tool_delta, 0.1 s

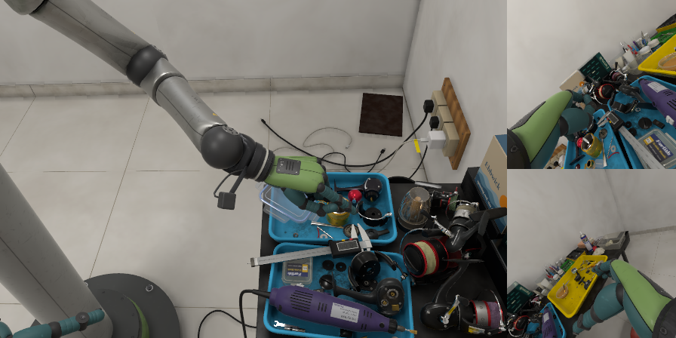R -229 546 200, 87 43 26, 27 2 -96, 96, tips 15 -12 123, 21 106 124, 4 106 125, -13 107 122, -28 104 102. L 78 672 504, 41 91 -7, -90 41 16, 0, tips 36 -83 87, 21 -106 124, 5 -40 64, -10 -38 57, -14 -29 82. Camera 784, -5 73 68, 100 7 0

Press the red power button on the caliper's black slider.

R500500500 L500500501t500501502i500502501m500500501r500501503l500500497
